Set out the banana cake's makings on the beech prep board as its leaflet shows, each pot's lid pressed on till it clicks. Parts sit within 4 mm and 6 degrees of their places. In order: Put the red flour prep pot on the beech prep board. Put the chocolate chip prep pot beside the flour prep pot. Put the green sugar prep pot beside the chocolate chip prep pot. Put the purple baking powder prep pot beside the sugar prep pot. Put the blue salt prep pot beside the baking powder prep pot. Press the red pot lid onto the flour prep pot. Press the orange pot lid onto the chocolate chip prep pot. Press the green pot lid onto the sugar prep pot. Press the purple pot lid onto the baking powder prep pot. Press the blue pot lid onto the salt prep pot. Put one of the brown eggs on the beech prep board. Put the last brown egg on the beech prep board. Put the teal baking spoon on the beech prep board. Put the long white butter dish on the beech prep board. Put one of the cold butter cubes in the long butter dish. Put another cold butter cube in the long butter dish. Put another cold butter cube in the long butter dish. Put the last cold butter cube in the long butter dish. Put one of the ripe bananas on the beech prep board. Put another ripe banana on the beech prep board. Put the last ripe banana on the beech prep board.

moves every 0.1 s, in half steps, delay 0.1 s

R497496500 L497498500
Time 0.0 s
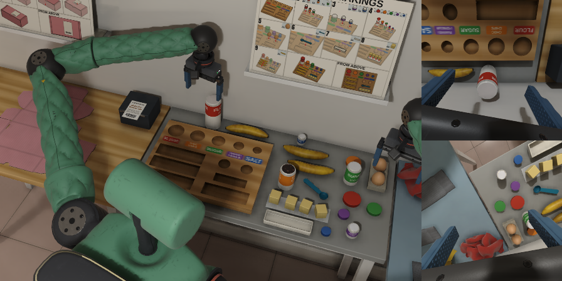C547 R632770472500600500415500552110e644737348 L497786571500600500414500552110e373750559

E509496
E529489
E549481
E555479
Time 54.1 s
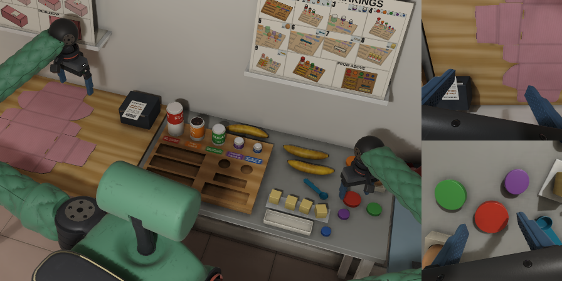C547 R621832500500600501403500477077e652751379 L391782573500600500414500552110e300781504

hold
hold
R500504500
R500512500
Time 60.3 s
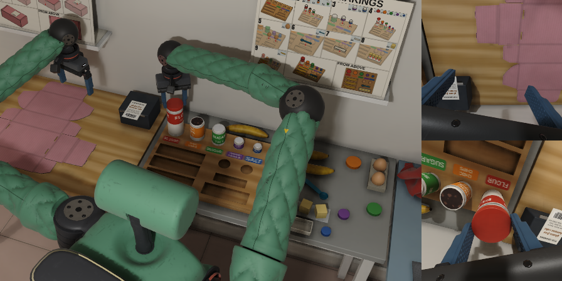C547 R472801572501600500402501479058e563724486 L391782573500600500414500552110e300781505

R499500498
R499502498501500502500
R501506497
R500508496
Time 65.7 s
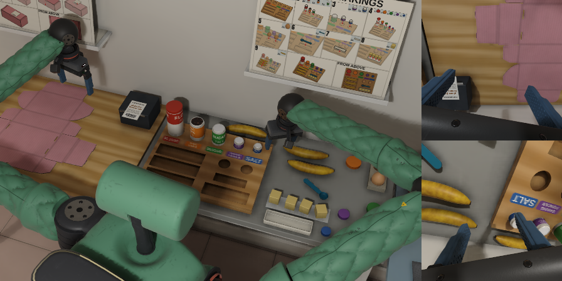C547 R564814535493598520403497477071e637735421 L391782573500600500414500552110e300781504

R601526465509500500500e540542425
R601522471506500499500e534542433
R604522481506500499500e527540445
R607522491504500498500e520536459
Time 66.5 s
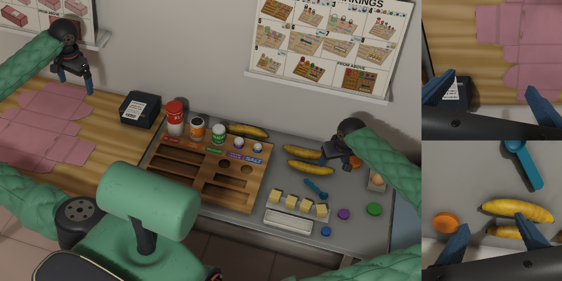C547 R609826529494596526403500477071e650750396 L391782573500600500414500552110e300781504

R580520532494500496500
R565516533492502497500
R541512525495502498500
R523508516497500499500
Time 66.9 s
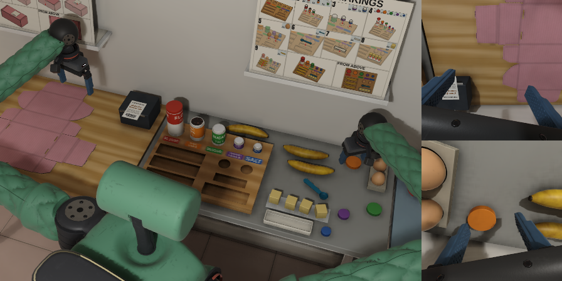C547 R627830537495598521403500477071e649754402 L391782573500600500414500552110e300781504

R512502506
hold
hold
hold
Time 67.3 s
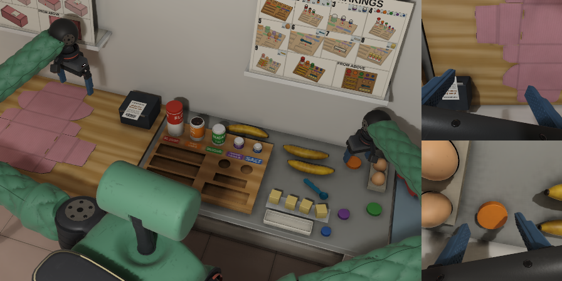C547 R630832539495598520403500477071e649755404 L391782573500600500414500552110e300781504

R497504499
R496510502499500498500
R496520502e495504522
R499526503e497508521
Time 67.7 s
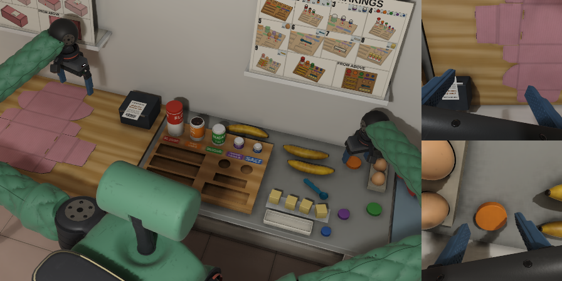C547 R630834540496598519403500477071e649755405 L391782573500600500414500552110e300781504

R501522502e499512516
R500514500
hold
hold
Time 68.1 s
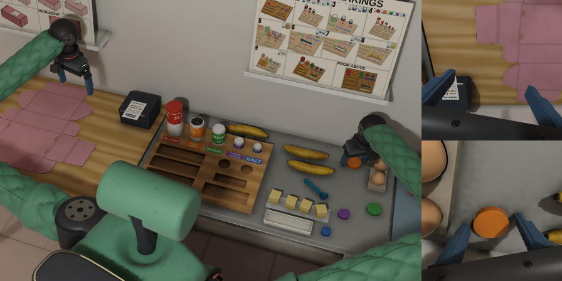C547 R630839540496598519403500477071e649756407 L391782573500600500414500552110e300781504

R501496497502500499460
R501498497502500499460
R501498497500500500460
hold
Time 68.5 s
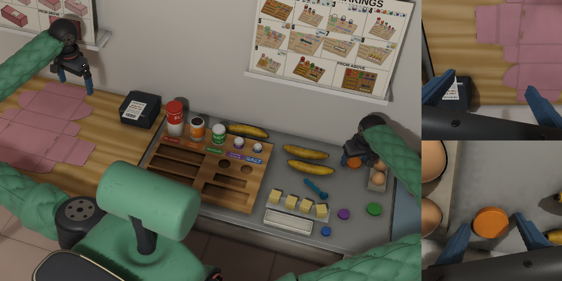C547 R630839540496598520403501477071e649756407 L391782573500600500414500552110e300781504

R499498498501500502460
R499498498501500502490
R501498497500500500490
R501498497500500500490
hold
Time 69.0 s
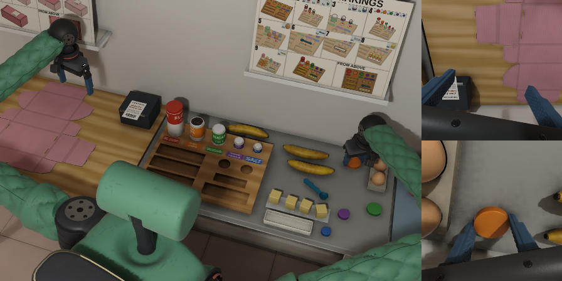C547 R629838541495598520403500477051e649756407 L391782573500600500414500552110e300781504

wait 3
R501488497
R500476496
R495466489504500503500
R486464480508500507500
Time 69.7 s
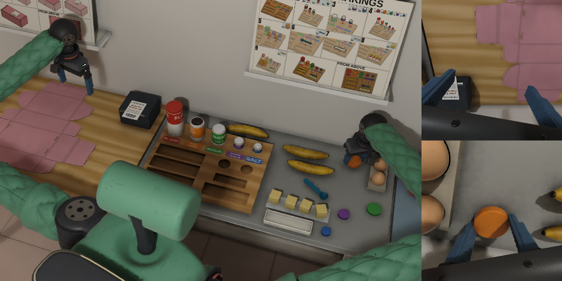C547 R629836540495598520403500477051e649756406 L391782573500600500414500552110e300781504

R469466468512500512500e510504457
R451470459516500515500e512510447
R433474463516500515500e510508455
R422478476512500512500e504506480
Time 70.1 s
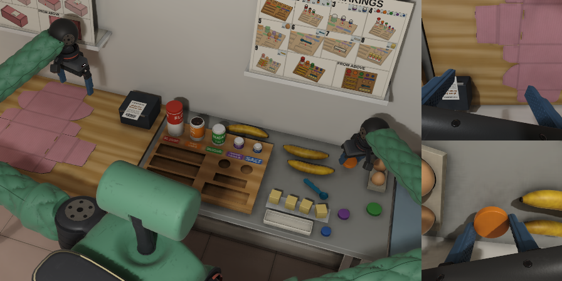C547 R621829533487595530403494477051e651756396 L391782572500600500414500552110e300781504

R409476495508500507500e495490513
R401476510e488476539
R398474518497500499500
R399474522496500495500
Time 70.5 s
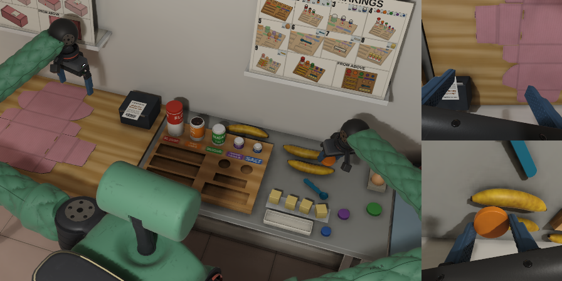C547 R600824533483593534403491477051e651753395 L390782573500600500414500552110e300781504

R402472527496500495500e470462581
R401474530494500496500e463456589
R402474532493500495500e458460593
R399474531495500494500e454464593
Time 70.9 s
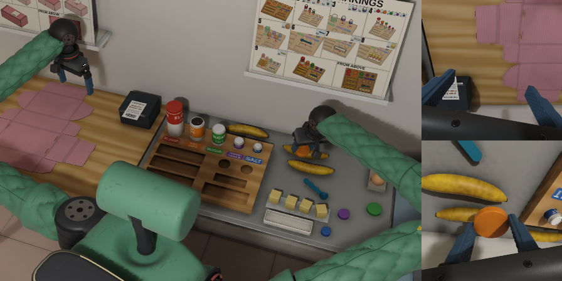C547 R579819540487595530403494477051e644744411 L391782573500600500414500552110e300781504

R401476530496500495500e451466588
R400476528496500497500e449468587
R401478525e447472583
R399478524499500498500e443474581
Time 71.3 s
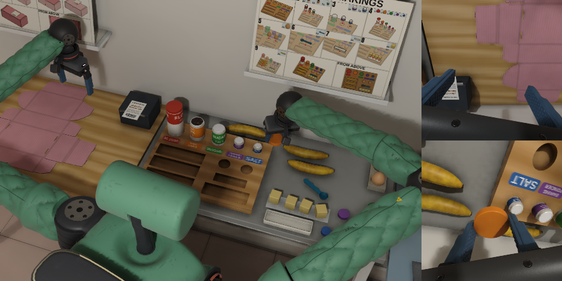C547 R556814547491596526403497478051e634735428 L391782573500600500414500552110e300781504

R396480524497500499500e438478583
R399482524e437482581
R399484526499500498500e434484580
R400484528499502498500e430488580
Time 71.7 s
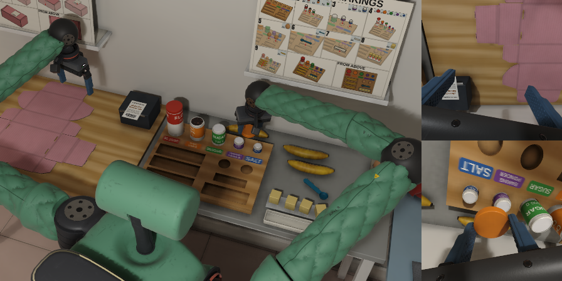C547 R533811553492597524402497478051e621728444 L391782573500600500414500552110e300781504

R398486529497500499500e425488579
R400486533496500497500e418490579
R398490533496500497500e413496582
R404496531496500497500e415502577
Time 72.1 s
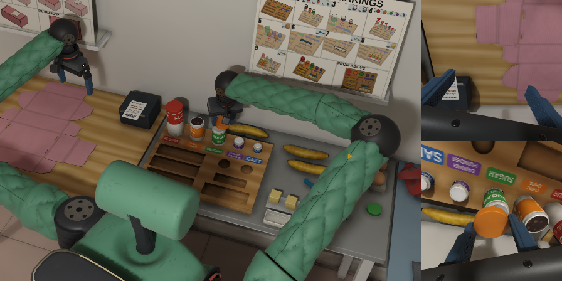C547 R511808560494597522402499479051e605724460 L391782573500600500414500552110e300781504

R417504527e425508565
R433510521499500498500
R457512512
R476510505
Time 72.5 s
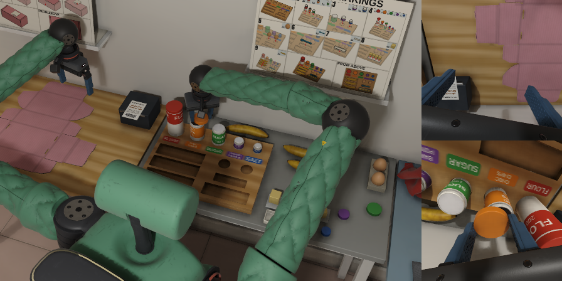C547 R494810566496598520402500479051e589724472 L391782573500600500414500552110e300781504

R491504500
hold
hold
hold
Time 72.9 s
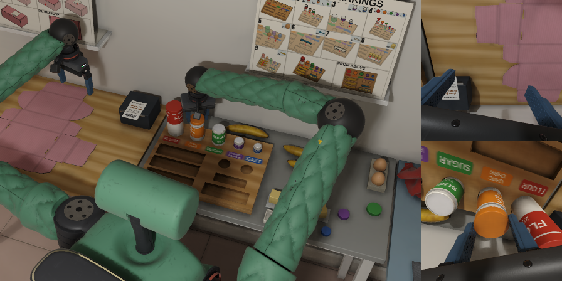C547 R492812566496598520402500479051e587725474 L391782573500600500414500552110e300781504

R499500498
R499502498499500498500
R499504498
R501506497
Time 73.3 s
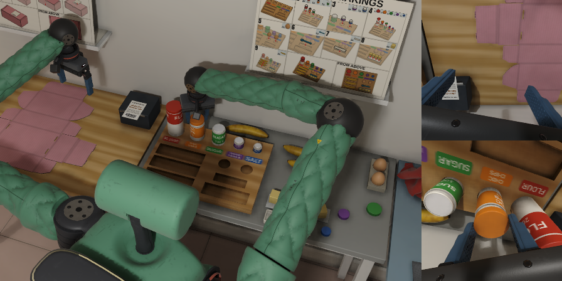C547 R491813566496598519402501478051e586725475 L391782573500600500414500552110e300781504

R501506497
R501504497
R501502497
hold
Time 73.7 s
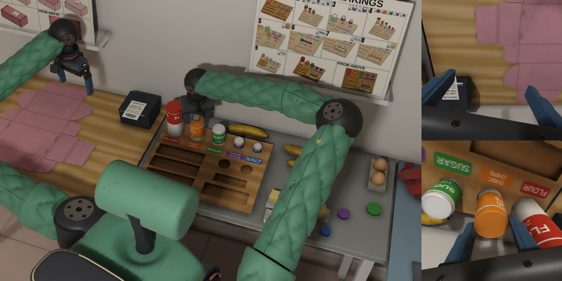C547 R491814566496598519402501479051e586726476 L391782573500600500414500552110e300781504

hold
R501502497
R501508497
R501512497
R501518497
hold
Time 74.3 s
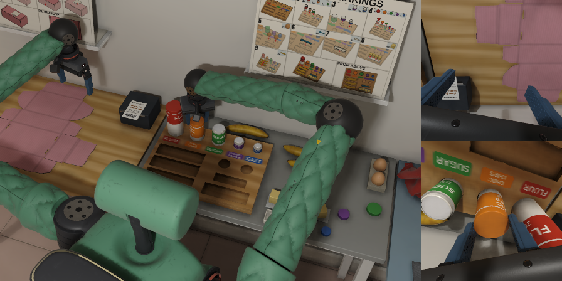C547 R491815566496598520402501479051e586726476 L391782572500600500414500552110e300781504

hold
R501510497e490510511
R501504497
R501498497
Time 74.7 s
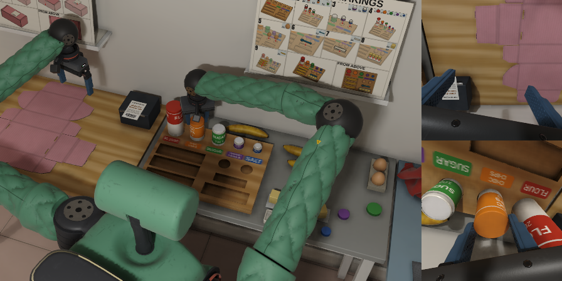C547 R491815566496598520402501479051e586726476 L391782573500600500414500552110e300781504

R501494497
R501492497
hold
hold
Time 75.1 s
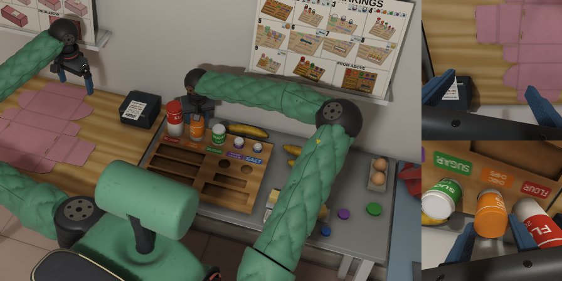C547 R491815567496598519402501479051e586726476 L391782573500600500414500552110e300781504

hold
hold
R501498497
R501500497500502500511
R501500497
